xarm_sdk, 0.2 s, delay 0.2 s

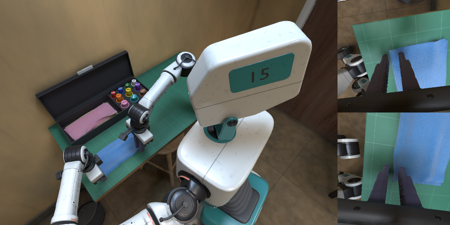R 374 100 795, 8 7 -99, 98 -18 6, 20. L 412 303 795, 4 -10 -99, 98 -18 6, 21. Base. Camera -23 369 1646, 38 -48 -79, -79 -61 -2
right.set_servo_cartesian([373.8, 100.4, 794.5, 176.3, -5.0, 79.7])
right.set_gripper_position(135)
left.set_servo_cartesian([411.9, 302.7, 794.6, 176.5, 5.1, 79.2])
left.set_gripper_position(140)
base.move(0.0, 0.0, 0.0)

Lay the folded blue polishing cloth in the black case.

right.set_servo_cartesian([378.7, 100.4, 793.0, 175.5, -5.0, 79.7])
right.set_gripper_position(80)
left.set_servo_cartesian([415.6, 301.2, 793.6, 175.4, 5.0, 79.1])
left.set_gripper_position(82)
base.move(-0.1, -0.1, 0.0)
